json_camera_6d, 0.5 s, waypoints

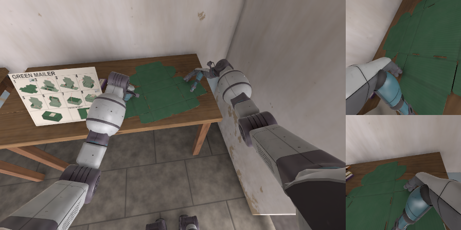R 113 -216 1004, -66 64 40, -21 -67 71, 119, tips 22 -13 152, 30 130 153, 6 132 154. L -300 -86 927, -36 64 68, -15 68 -72, 119, tips 22 14 152, 28 -133 152, 6 -130 154. Base. Camera 744, 0 -57 -82
{"right": {"position": [0.113, -0.216, 1.004], "rotation": [-0.720, -0.387, -0.576, -0.213, -0.667, 0.714], "gripper": 0.119, "thumb": [0.022, -0.013, 0.152], "index": [0.030, 0.130, 0.153], "middle": [0.006, 0.132, 0.154]}, "left": {"position": [-0.300, -0.086, 0.927], "rotation": [0.921, 0.359, 0.150, -0.148, 0.679, -0.719], "gripper": 0.119, "thumb": [0.022, 0.014, 0.152], "index": [0.028, -0.133, 0.152], "middle": [0.006, -0.130, 0.154]}, "base": [0.000, 0.000, 0.000]}

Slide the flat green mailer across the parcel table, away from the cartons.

{"right": {"position": [0.144, -0.135, 0.949], "rotation": [-0.716, -0.449, -0.534, -0.114, -0.680, 0.724], "gripper": 0.119, "thumb": [0.022, -0.013, 0.152], "index": [0.030, 0.130, 0.153], "middle": [0.005, 0.129, 0.154]}, "left": {"position": [-0.279, -0.043, 0.898], "rotation": [0.892, 0.444, 0.086, -0.256, 0.652, -0.713], "gripper": 0.119, "thumb": [0.022, 0.013, 0.152], "index": [0.031, -0.129, 0.154], "middle": [0.006, -0.130, 0.154]}, "base": [0.000, 0.000, 0.000]}
